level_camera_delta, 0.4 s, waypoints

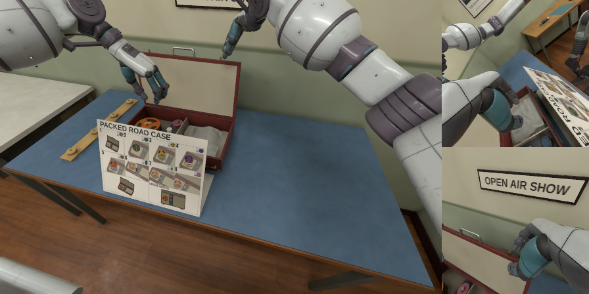R 23 255 751, -45 89 8, 13 -3 99, 29, tips 22 34 153, 30 83 154, 6 83 154. L -241 323 531, 1 100 8, -97 -1 26, 29, tips 22 -33 153, 30 -83 155, 6 -83 154. Base. Head 15 48. Camera 660, 0 74 68, 100 0 0

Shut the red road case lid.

R519550517499515504501t500500500i500501500m500500500 L500500500500500500499t500500500i500500500m500500500 B500500500
